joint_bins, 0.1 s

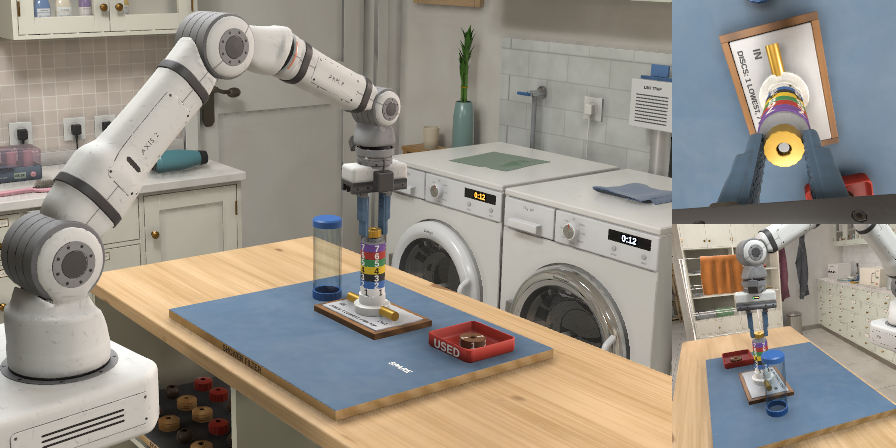R joints 0 41 75 1 64 106, 700 0 194, 0 1 -100, 96 -29 0, 29. Torso joints 575. Camera -637 -1317 683, 66 70 -25, 73 -69 1

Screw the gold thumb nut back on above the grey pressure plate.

128 128 128 128 128 168 45 128
